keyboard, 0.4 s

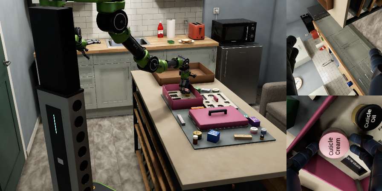R 286 773 1999, 0 100 -1, -51 -1 -86, 55, tips 0 -36 145, 12 36 147, -12 36 147. L -384 513 2177, 59 45 67, -58 82 -4, 126, tips 0 75 145, 12 -74 147, -12 -74 147. Base. Camera 827, -1 38 93, 100 2 0

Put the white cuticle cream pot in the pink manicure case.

R> r18 s2 q1 x3 thumb 0 5 0 index 0 -4 0 middle 0 -5 0
